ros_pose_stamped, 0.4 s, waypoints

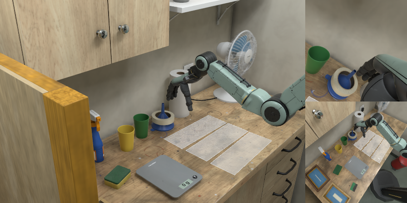R 556 488 167, 1 1 -100, 79 62 1, 115, tips 19 -13 147, 28 125 149, 5 125 150, -16 126 145. Camera -808 620 842, 90 -1 -44, -1 -100 0
pose: {position: {x: 0.5556, y: 0.4875, z: 0.1674}, orientation: {x: 0.438, y: 0.899, z: 0.006, w: 0.002}}
gripper: {position: 0.1152}
thumb: {thumb_x: 0.0191, thumb_y: -0.0134, thumb_z: 0.1472}
index: {index_x: 0.0275, index_y: 0.1250, index_z: 0.1487}
middle: {middle_x: 0.0050, middle_y: 0.1255, middle_z: 0.1496}
ring: {ring_x: -0.0161, ring_y: 0.1261, ring_z: 0.1455}

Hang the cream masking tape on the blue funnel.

pose: {position: {x: 0.5434, y: 0.4753, z: 0.1663}, orientation: {x: 0.438, y: 0.899, z: 0.000, w: -0.001}}
thumb: {thumb_x: 0.0192, thumb_y: -0.0132, thumb_z: 0.1472}
index: {index_x: 0.0275, index_y: 0.1251, index_z: 0.1486}
middle: {middle_x: 0.0051, middle_y: 0.1256, middle_z: 0.1496}
ring: {ring_x: -0.0161, ring_y: 0.1262, ring_z: 0.1454}
